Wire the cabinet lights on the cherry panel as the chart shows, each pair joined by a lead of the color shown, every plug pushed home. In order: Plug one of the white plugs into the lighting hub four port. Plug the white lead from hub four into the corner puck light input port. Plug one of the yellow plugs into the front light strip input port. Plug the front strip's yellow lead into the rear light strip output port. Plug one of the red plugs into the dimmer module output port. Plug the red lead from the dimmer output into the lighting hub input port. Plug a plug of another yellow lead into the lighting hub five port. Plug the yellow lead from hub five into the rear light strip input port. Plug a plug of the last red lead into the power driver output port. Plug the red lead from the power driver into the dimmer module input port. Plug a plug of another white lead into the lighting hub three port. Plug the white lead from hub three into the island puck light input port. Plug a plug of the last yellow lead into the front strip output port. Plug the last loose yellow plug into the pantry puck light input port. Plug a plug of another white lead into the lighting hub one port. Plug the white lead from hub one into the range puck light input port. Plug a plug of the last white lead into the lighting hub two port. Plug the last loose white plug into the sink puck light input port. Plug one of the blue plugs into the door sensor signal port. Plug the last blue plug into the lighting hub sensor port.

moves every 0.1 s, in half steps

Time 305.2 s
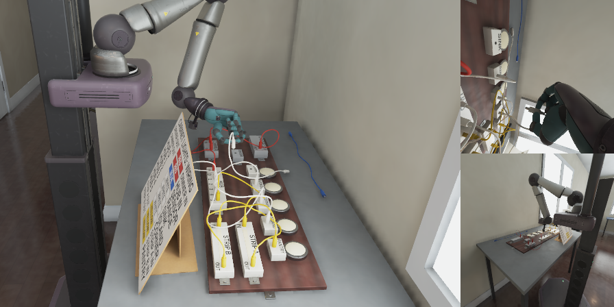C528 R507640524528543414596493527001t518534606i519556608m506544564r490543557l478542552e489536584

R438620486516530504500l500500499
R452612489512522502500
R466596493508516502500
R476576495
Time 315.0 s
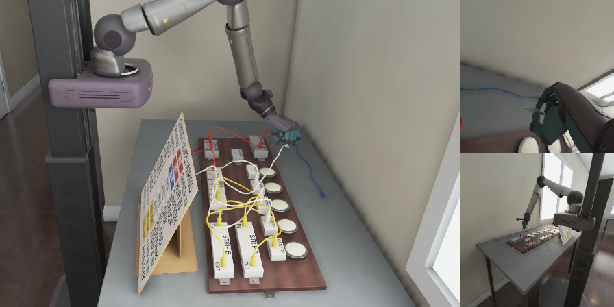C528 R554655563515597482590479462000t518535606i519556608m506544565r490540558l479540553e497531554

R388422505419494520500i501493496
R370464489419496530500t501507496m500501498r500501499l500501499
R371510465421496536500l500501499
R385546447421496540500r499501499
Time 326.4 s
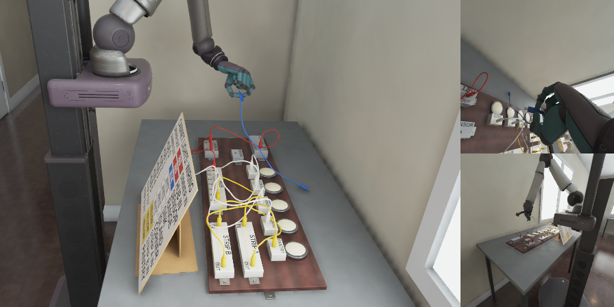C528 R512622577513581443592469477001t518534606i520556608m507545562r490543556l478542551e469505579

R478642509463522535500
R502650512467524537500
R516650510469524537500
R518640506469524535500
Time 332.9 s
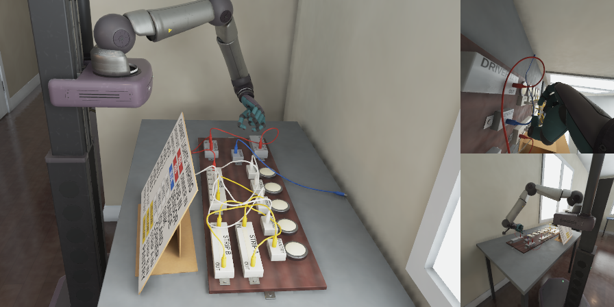C528 R523653587463564433584492447013t517527607i517567608m507543575r490540566l478540559e490549589

R585430380539548461500t500502500e527400391
R595450372537550455500t500504499i500496499m500500499r500500499l501500500
R601468371537548451500t500502500i500497500r500501500
R607490373535546445500t500504498i501495498r500501499l500500499
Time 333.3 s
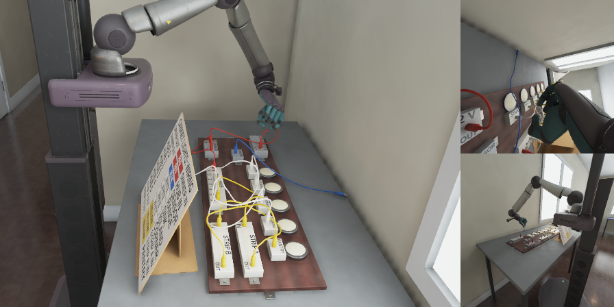C528 R538645569466584458564488424009t518530606i518564607m507543574r490540566l479539559e494535571

R611506379536544441500t500499500i500500501r501500500l500500501
R613524387534542439500t500503499i500496499m500500499r500500499l500500499
R613540393532538437500t500499501i500502501m499501501r500500501l500500501
R611556401530536435500t500499501
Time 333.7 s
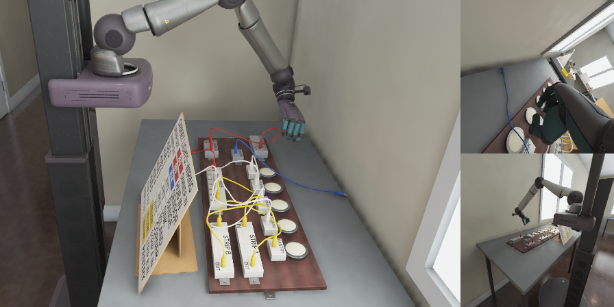C528 R557649551490598482540487409006t518532606i518562607m506543573r490540566l479539559e498534558

R610568407528532433500r500500501
R608578415528532435500e529582475
R606584425530532437500
R599584447526532441500
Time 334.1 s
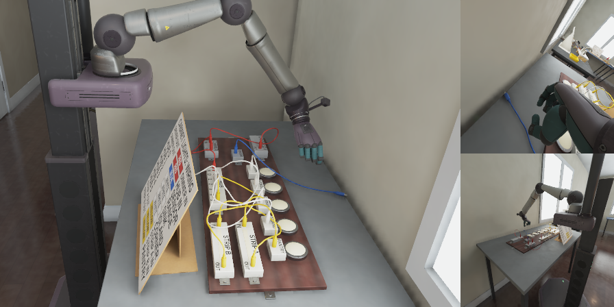C528 R577661538523597496518492402009t518530606i518564608m506544575r490540567l478539560e502546552

R589582468521532445500
R572572494515528452500
R554560509509522462500
R534540513505514476500
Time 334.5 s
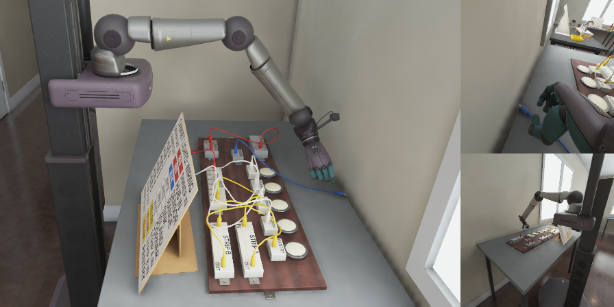C528 R591672534548588499500499400009t518530606i518564608m506544575r490540567l478539560e505564553

R516520510500508486500
hold
hold
R498500500
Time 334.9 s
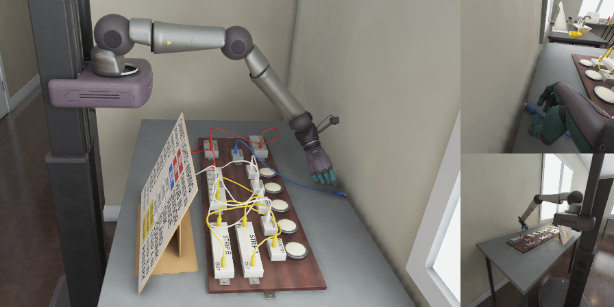C528 R594675535553585498496500400009t518530606i518564608m506544575r490540567l478539560e504569554

hold
R506512490
R521534475
R525548469
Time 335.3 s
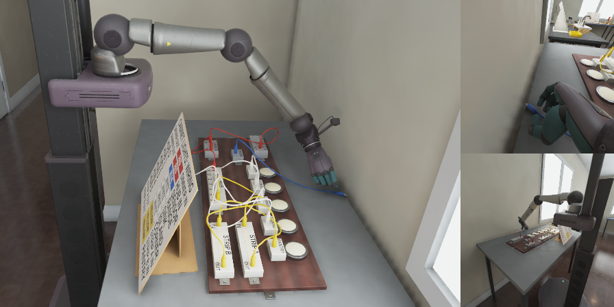C528 R595677534553585498496500400009t518530606i518564608m506544575r490540567l478539560e504572554

R517548474
R506536484502500500500t500505500i500495500
R500524494
R498514498i500495500
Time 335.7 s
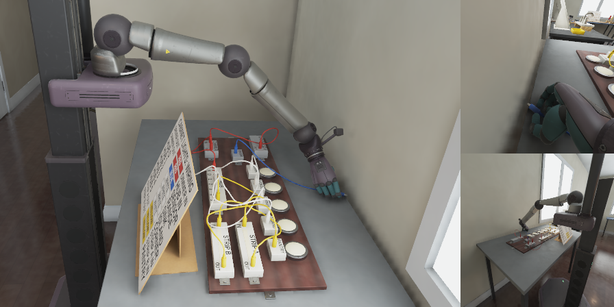C528 R597684531553585498496500400004t518533607i518561608m506544575r490540567l478539560e503583551

R498508500500500500500i500495500
Rt500497500i500499500
Rt500500498i500497498m500500499r500500498l501500499
Rt500503497i501496497m500500497r500500497l501500497
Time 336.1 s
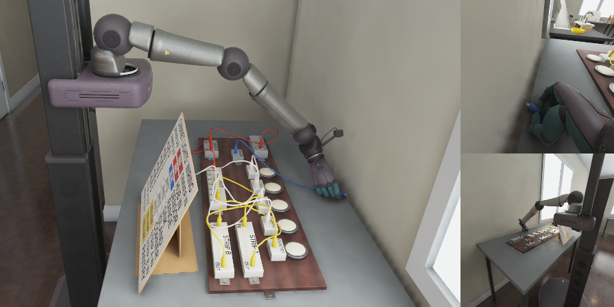C528 R598684531553585498496500400004t518533606i518559608m506544574r490540566l479539560e503584551

R498502500t500505498i501495498
Ri501495499m500500497r500500497l501500497
Rt501505499m500500497r500500497l501500497
Ri501495498m500500497r500500497
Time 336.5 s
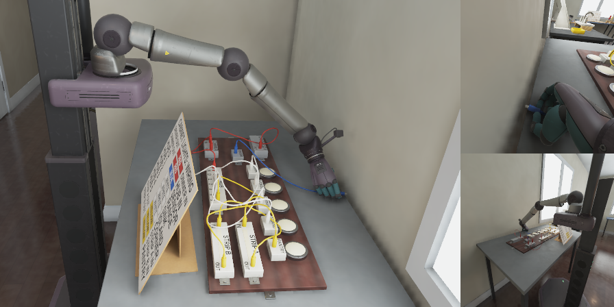C528 R598684531553585498496500400001t517535605i519557607m506544570r490540562l479539556e503584551

R496492500500498502500t501506498i501494497m500500497r500500497l500500498
R494472502496490506500m500500497r500500497l500500498
R490444508494480512500m500500497l500500498
R482412514490468516500t501506498i501493497m501500497r500501497l500501498e512372508
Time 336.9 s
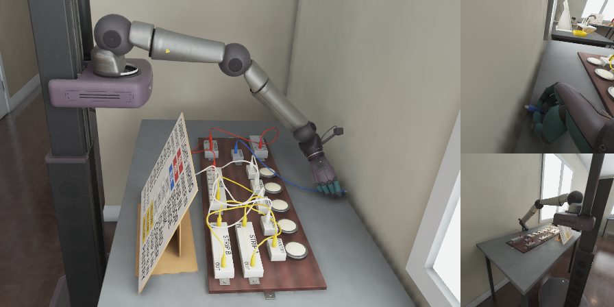C528 R597681532550586499501498400000t517535605i519557607m506544566r490540559l479540553e504579551

R471390523489458520500m501500497
R459378533489450520500
R447374541490446518500m500501498r499501499l500501499
R437376548490444518500
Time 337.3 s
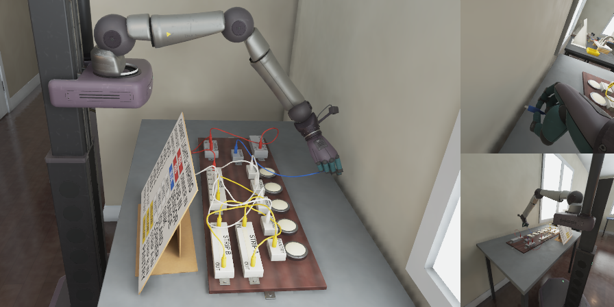C528 R592663537541591505527494404000t517535606i519557608m507544563r490541557l479541552e503552553

R431378554485446520500e453348523
R426382560477450523500r500502499
R424386564469454525500
R420392566461460527500
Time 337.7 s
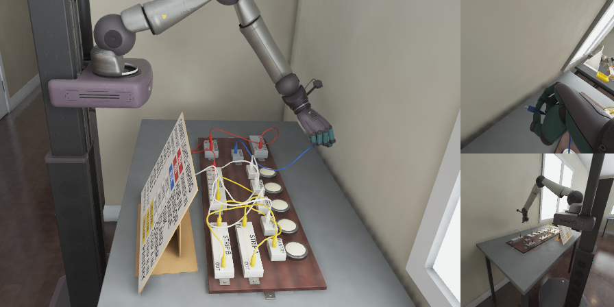C528 R580644546528596505554488417000t517535606i519557608m507545563r490543556l478541551e495528557

R416396570455464527500
R410402570451468525500
R404408570449470523500
R396416567449470523500
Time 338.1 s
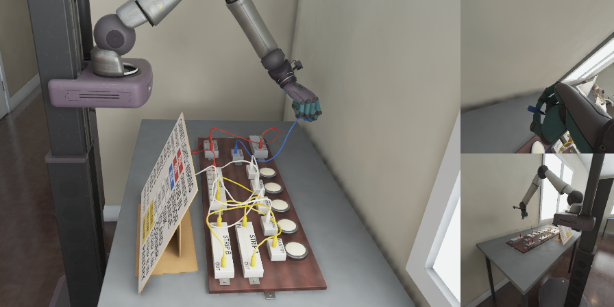C528 R566628557516597484571478433000t517535606i519557608m507545563r490543556l478541551e485514563

R388424563449470521500
R379436555451470521500
R369452543453470519500
R361474524457470519500
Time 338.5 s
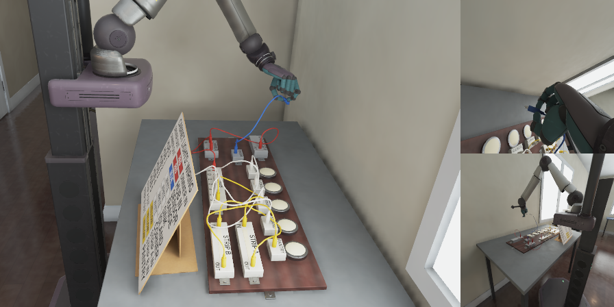C528 R547617566510591461584471454000t517535606i519557608m507545563r490543556l478541551e473504570

R358496504459468521500e445472533
R360520484459468523500
R367540465461466525500
R377556447461468525500
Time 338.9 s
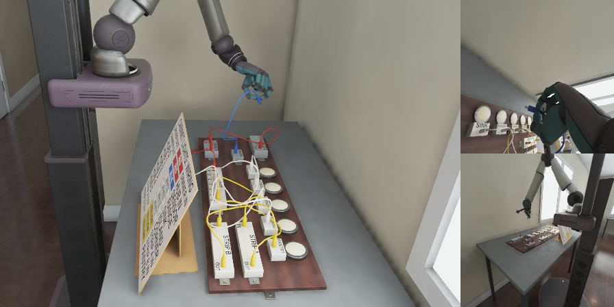C528 R524618564509581443594473477000t517535606i519557608m507545563r490543556l478541551e466501575

R388570435461470527500
R400582429459474529500t503506498i501493496
R410592426459480529500
R420600424463490525500
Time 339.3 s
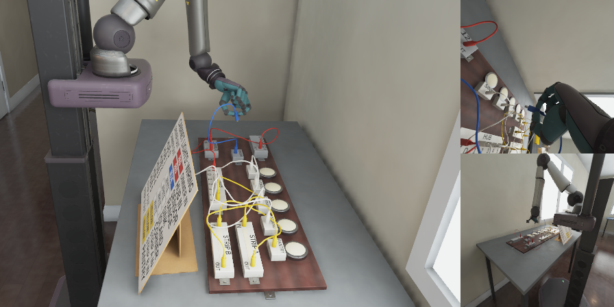C528 R508630553508568427599485497001t518535606i519557608m507545563r490543556l478541551e470509583

R430608426469500521500
R440616430474506517500
R452620439480508513500
R461616451484508510500
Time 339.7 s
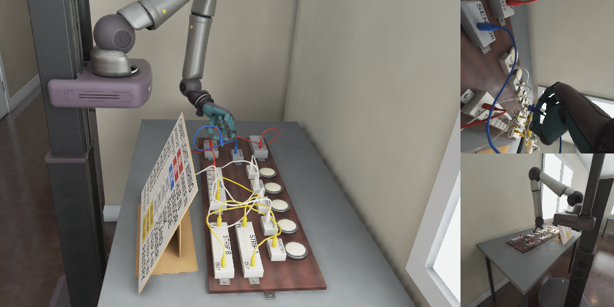C528 R497648542500556417600496497001t519535606i519557608m507545563r490543556l478541551e481531592

R473606463490506506500
R481588475494504504500
R488564486
R494538492
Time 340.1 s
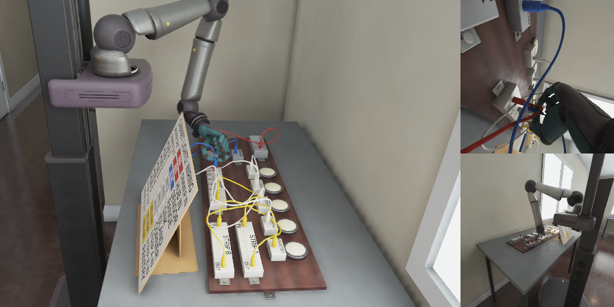C528 R494663537496551414600498495001t519535606i519557608m507545563r490543556l478541551e486550595

hold
Rt500507497
hold
hold
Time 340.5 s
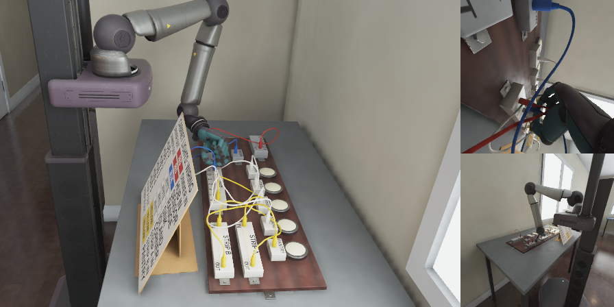C528 R494666537496551414600499495000t518535606i519557608m507545563r490543556l478541551e486552596

hold
R496498498496500500500
R494498498492500500500
R494500498492500500500
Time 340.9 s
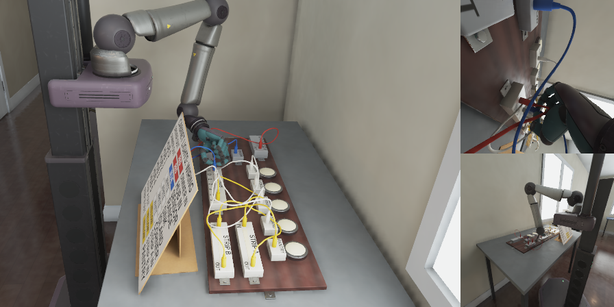C528 R493665537496550413600499495000t518535606i519557608m507545563r490543556l478541551e486553596

R496504498
R498508498
R498510498
hold
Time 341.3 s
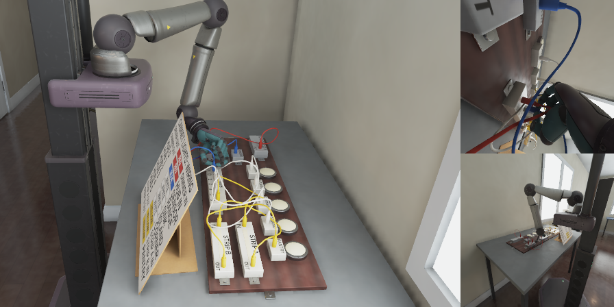C528 R493666537496548412600498495000t518535606i519557608m507545563r490543556l478541551e486555597

R498504498
hold
hold
hold
R500500498t502512494i503488493m500500501r500500501l500500501
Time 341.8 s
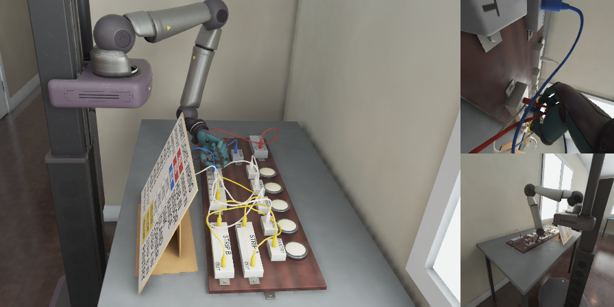C528 R493667537496548412600498495000t518535606i518557608m507545562r490543556l478541551e486555597

R502502498t502520488i504481487m500500502
Rt503522486i505479485m500500501
R500504498t503521487i505480485r500500499l500500499
R498504498t503517490i504483488m500500499l500501498
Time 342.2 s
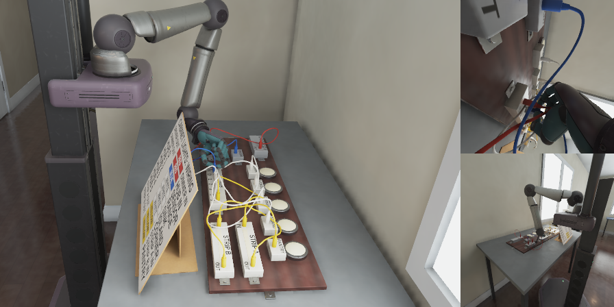C528 R493667537496548412600498495000t517536606i518556608m507545563r490543556l478541551e486556597

R498506498t502513493i503487492m500501498r500501498
Rt502511494i503489493
Rt502513493i503486492
R496504498500500500500t503515491i502484489m500499501l501500501
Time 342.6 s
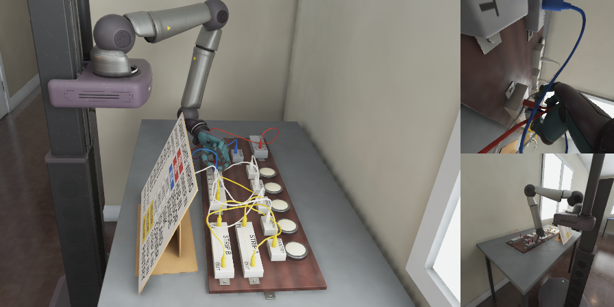C528 R494668537496548412600498495000t516537605i522557609m507546561r490544555l478542550e486556597

R494504500t503517490i498481487
Rt504519488i503479485r500499501
Rt505521486i505478483
Rt505522485i505477482
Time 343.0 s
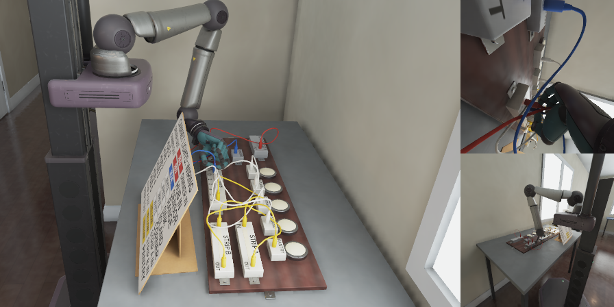C528 R493668537496548412600498495000t516537606i519557609m506545562r490543556l478542551e486556597

R498502498
R498506498
R498510498
R496514500
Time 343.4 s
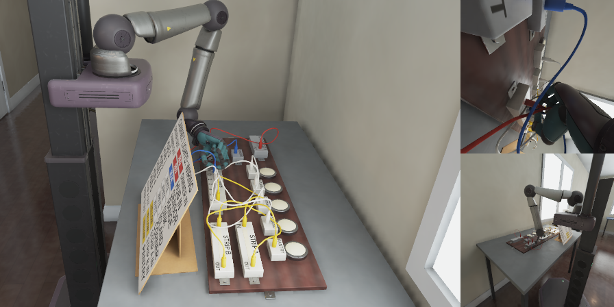C528 R493668537496548412600498495000t515537606i519557609m506545561r490543556l478542551e486557597

R496516502
R496514502
R496514502
hold
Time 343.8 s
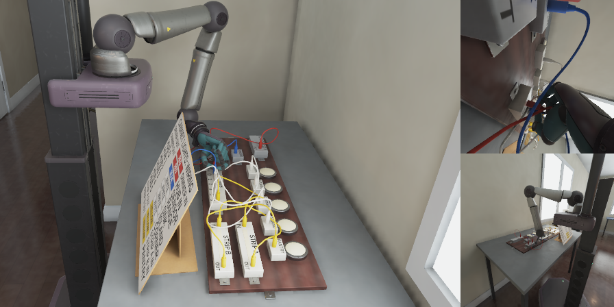C528 R494669537496548412600498495000t514537605i519557609m506545561r490543556l478542551e486558597

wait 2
R494508500500500500500
R492506500500500498500
R492508500
hold
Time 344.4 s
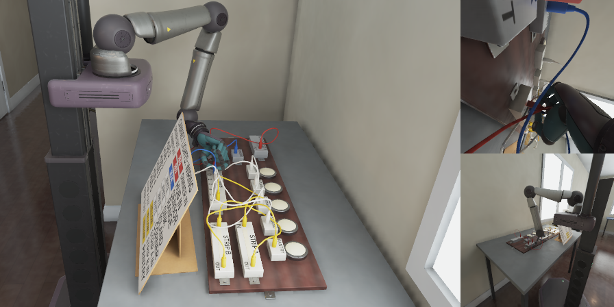C528 R494669537497548412600496494000t514537605i519557609m506545561r490543556l478542551e486558597

R494510500
R494512500500500500500
hold
hold
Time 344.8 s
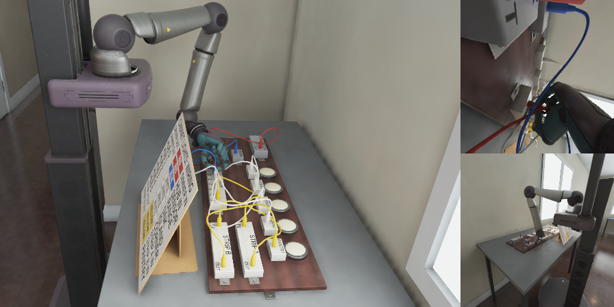C528 R494670537497548412600496494000t514537605i519557609m506545561r490543556l478542551e486559597

hold
hold
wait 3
R492510498
hold
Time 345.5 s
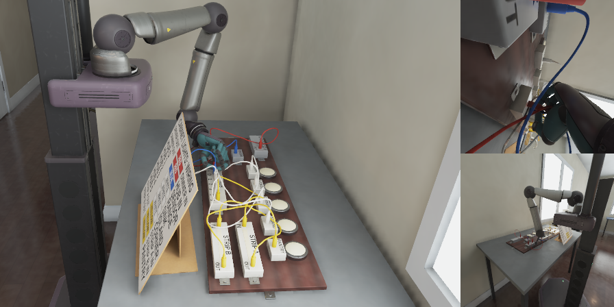C528 R494670537497548412600495494000t514537605i519557609m506545561r490543556l478542551e486559597

R490512500
hold
R492510500
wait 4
R490512500
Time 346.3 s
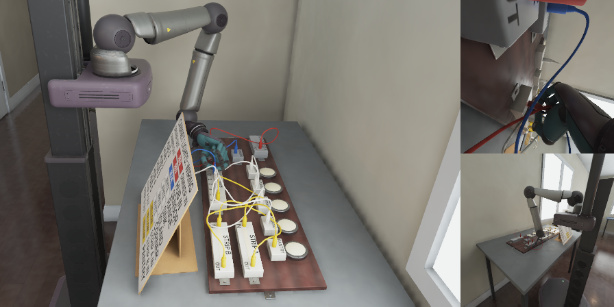C528 R493670537497548412600495494000t514537605i518557609m506545561r490543556l478542551e486559598

hold
hold
hold
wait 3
R492510498
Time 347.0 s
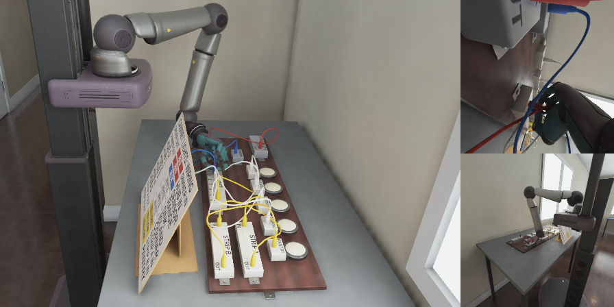C528 R493670537497548412600495494000t514537605i518557609m506545561r490543556l478542551e486559598

R494512498
hold
R496510498
R496510498
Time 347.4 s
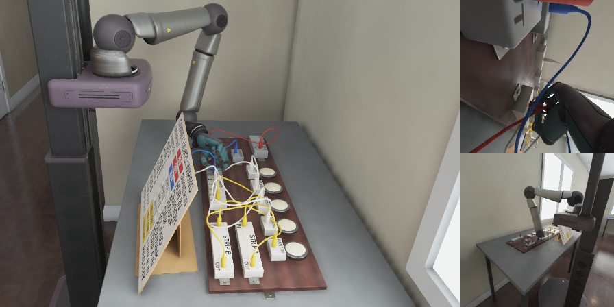C528 R493670537497548412600495494000t514537605i519557609m506545561r490543556l478542551e486560598

R498510498
R498512498
hold
hold
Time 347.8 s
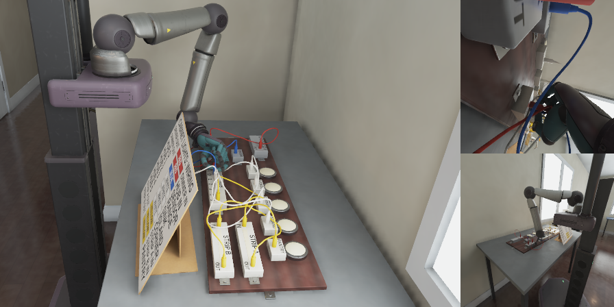C528 R494671537497548412600496494000t514537605i519557609m506545560r490543556l478542551e486560597

R498500498500500500500t506522485
R498502498t506519488i504479484r500500501l500499501
R498506498t505507495i502491492m500499504r500499502l500499502
Rt503495500i499505497m500498509r500498505l500499504
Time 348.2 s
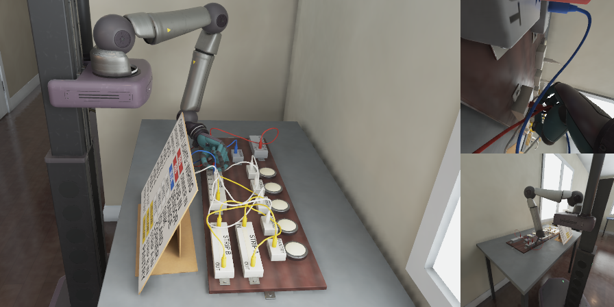C528 R494670537497548413600496494000t515537606i519557609m506545561r490543557l478541552e486559597

R498506498t503491502i499509499m500499512r500498508l501498507
R498498500t502489503i498510500m500500512
R498486504t501493502m500501510r500499504
R499474520t500498499i499502500m500500507r500500502
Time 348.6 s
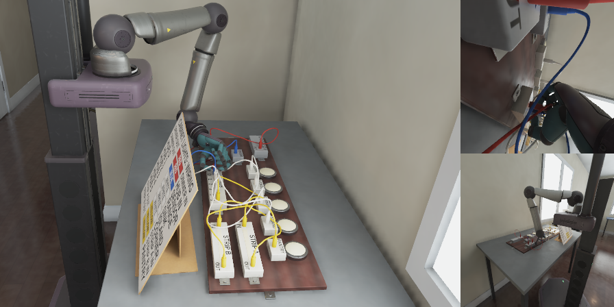C528 R494670537497549413600496494014t518527608i517567608m506543573r490540565l479539559e486559597

R501464538m500501505l500500501
R502456564i500499500
R504450582m500500499
R506440584502500504500
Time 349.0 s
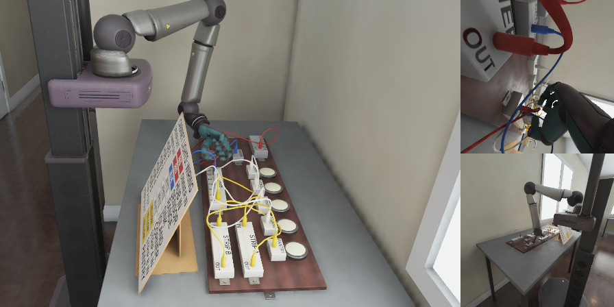C528 R494664546497548412600496494013t517527606i517567608m506544577r490540566l479539559e483551599

R512424578504500508500m500500498
R526404565508502508500m500500498
R541386553510504506500
R553380539506504504500
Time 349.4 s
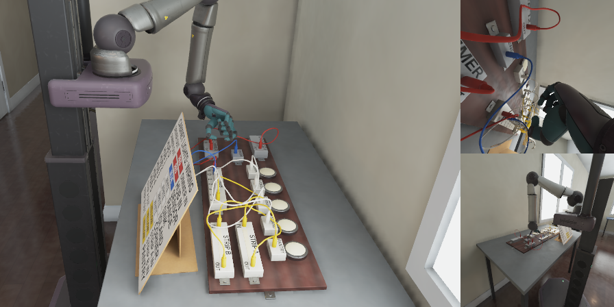C528 R498650558495551414600500494013t517527606i517567608m506544574r490540566l479539560e480533595

R555382529498500502500
R548396517494498500500
R536414509492498498500
R520444503
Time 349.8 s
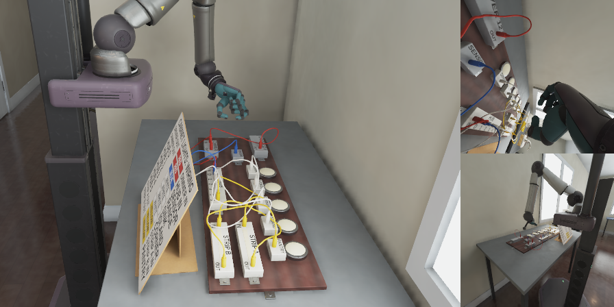C528 R506632562494550414600500494013t517527606i517567608m506543574r490540566l479539560e475518587

hold
R502488498498500500500
R500496498498500500500
hold
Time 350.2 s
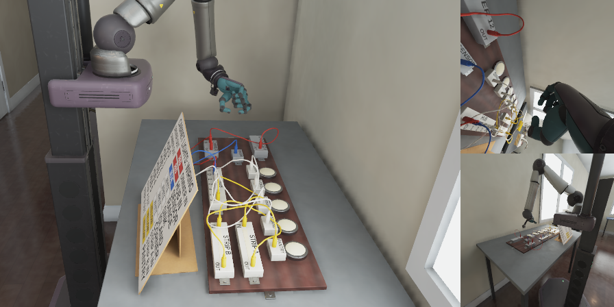C528 R507629563495548413600500494013t517527606i517567608m506543574r490540566l479539560e474516586

R498500498
hold
hold
hold
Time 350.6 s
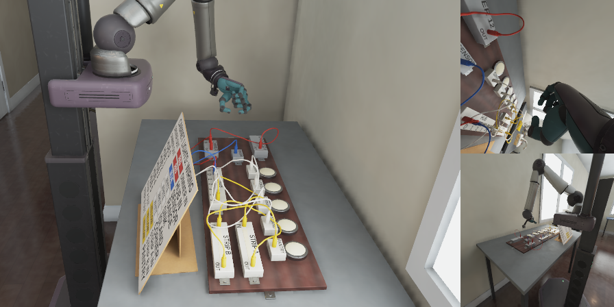C528 R507629563495548412600500494013t517527606i517567608m506543574r490540566l479539560e474516586

hold
hold
hold
hold
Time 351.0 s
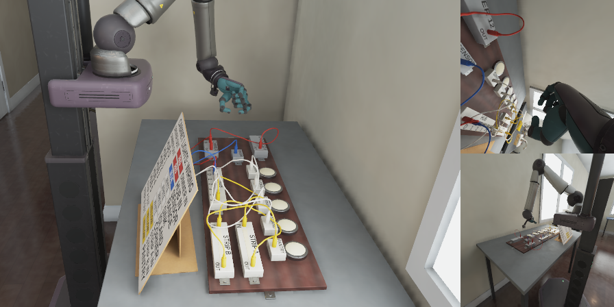C528 R507629563495548412600500494013t517527606i517567608m506543574r490540566l479539560e474516586

done
